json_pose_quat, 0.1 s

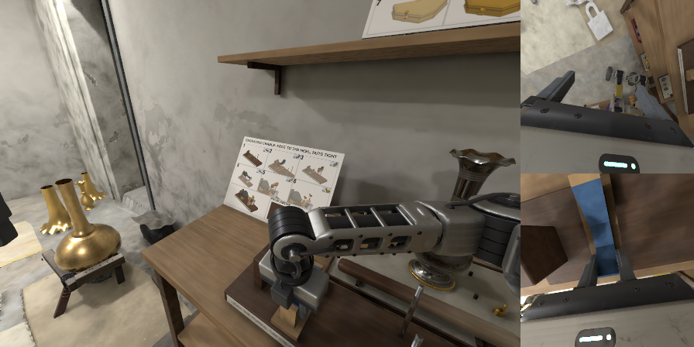R 395 -137 66, 15 -15 -98, -74 -67 -1, 31. L 380 300 308, 0 0 -100, 0 -100 0, 110. Base. Camera 131 -17 467, 90 -17 -39, -19 -98 0
{"right": {"position": [0.395, -0.137, 0.066], "rotation": [0.038, 0.910, -0.402, 0.097], "gripper": 0.031}, "left": {"position": [0.380, 0.300, 0.308], "rotation": [0.001, 1.000, 0.001, 0.000], "gripper": 0.110}, "base": [0.000, 0.000, 0.000]}

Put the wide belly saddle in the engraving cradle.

{"right": {"position": [0.395, -0.137, 0.061], "gripper": 0.021}}
